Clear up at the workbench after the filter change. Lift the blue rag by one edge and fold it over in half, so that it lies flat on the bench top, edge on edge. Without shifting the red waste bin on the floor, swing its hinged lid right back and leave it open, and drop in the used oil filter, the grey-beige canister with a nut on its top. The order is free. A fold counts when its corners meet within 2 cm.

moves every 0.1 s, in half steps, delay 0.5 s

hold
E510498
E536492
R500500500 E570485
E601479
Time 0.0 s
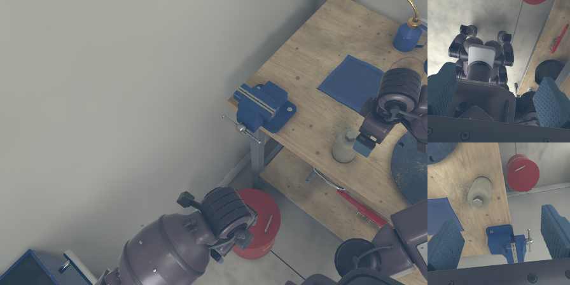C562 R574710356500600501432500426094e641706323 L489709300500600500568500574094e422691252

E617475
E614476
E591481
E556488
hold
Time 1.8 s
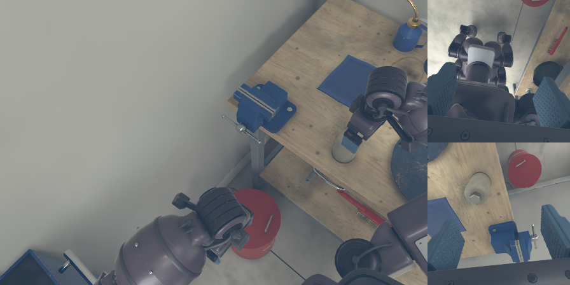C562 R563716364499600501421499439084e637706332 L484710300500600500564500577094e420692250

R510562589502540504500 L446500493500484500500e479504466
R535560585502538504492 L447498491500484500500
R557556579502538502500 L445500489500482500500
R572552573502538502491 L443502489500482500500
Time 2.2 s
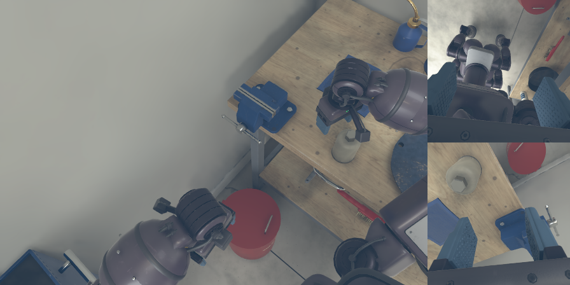C562 R553728380496600500407497463053e629705342 L475710299500600500556500583094e415694245

R583544565502540502500 L441502487500482500500
R591540560502540502491 L443500485500482500500
R596538555502540502500 L445498481500482502500
R596540553502538502500e512502483 L447500481500484502500e484506458
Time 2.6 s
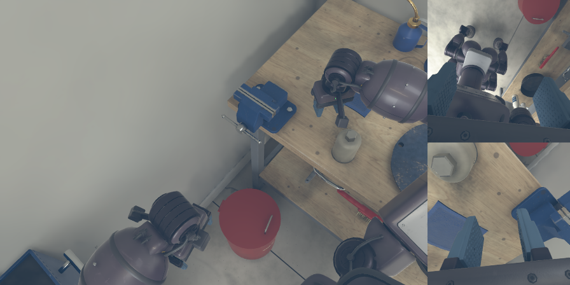C562 R558738395494600501401494486043e628704343 L465709298500600500547500588094e410695238

R594540552502538504500e511506491 L447500481500484500500e486504459
R592542552500538504500e506506499 L450500480500484500500
R592544550500540502500e502504504 L454500480500484500500
R590550548500540502497e499510510 L458500480500486500500
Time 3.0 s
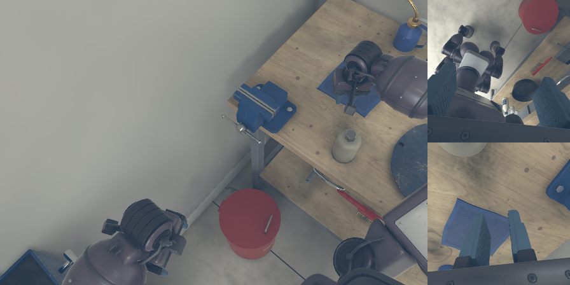C562 R575747408493600503401492514025e630702338 L453709294500600500535500594094e406698230

R584556548502538502500 L462500481500488500500
R577562543502536502500 L466500481500488500500
R559562531502532500497 L470500481500490500500
R538558519500526500500 L475500486500492500500
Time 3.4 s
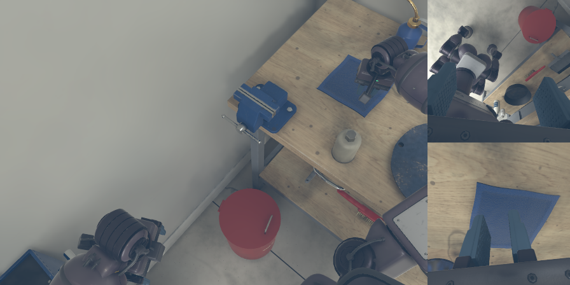C562 R594756419491599505409490540025e632703337 L443709290500600500524500597094e403699222

R517536510500514500500 L485500491498494500500
R506514503 L494500497
hold
R500500500500500500500
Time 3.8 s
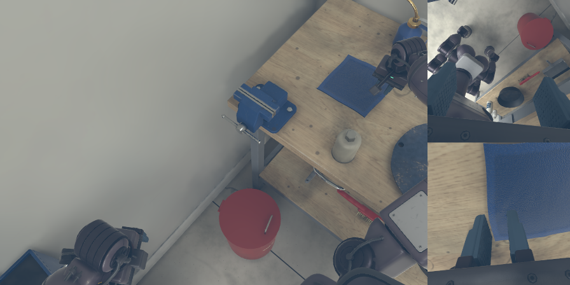C562 R610770428491599508424488564022e631706341 L435709286500600500515500599094e401701216

hold
hold
L500500500
R500512498
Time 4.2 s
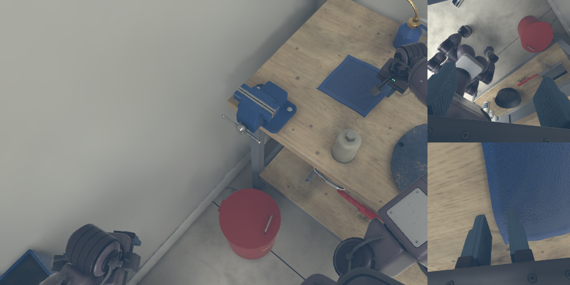C562 R612773429491599508427488567022e630707342 L434709285500600499513501599094e400701215

R500534496
R498552496
R498554496
R500542498e501512506
